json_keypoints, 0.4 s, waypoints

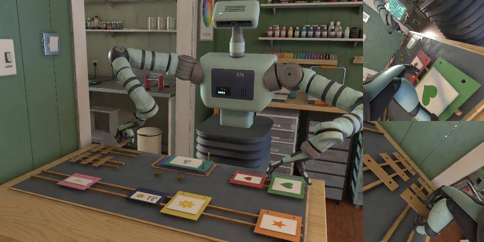R 371 -386 831, 0 -3 -100, 2 -100 3, 11, tips 15 23 90, 15 54 92, 5 38 54. L 419 286 817, 9 -2 -100, -1 100 -3, 81, tips 13 25 94, 18 -104 95, 3 -105 96. Base. Camera 1476 342 1267, -89 -38 -24, -39 92 2
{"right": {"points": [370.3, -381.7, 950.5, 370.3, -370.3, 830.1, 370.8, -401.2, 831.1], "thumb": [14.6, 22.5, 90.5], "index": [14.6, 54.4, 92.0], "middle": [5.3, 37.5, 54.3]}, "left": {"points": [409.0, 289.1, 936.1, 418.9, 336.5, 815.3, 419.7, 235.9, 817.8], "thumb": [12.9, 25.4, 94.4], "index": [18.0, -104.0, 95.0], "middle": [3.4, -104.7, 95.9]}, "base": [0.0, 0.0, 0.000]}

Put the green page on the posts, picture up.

{"right": {"points": [374.4, -222.8, 974.0, 374.0, -217.0, 853.7, 374.4, -237.0, 854.4], "thumb": [14.5, 24.0, 89.1], "index": [15.3, 50.1, 90.3], "middle": [5.3, 37.5, 54.1]}, "left": {"points": [409.5, 289.9, 935.5, 419.4, 337.1, 814.7, 420.2, 236.5, 817.4], "thumb": [12.8, 25.5, 94.3], "middle": [3.4, -104.9, 95.8]}, "base": [0.1, -0.1, 0.000]}
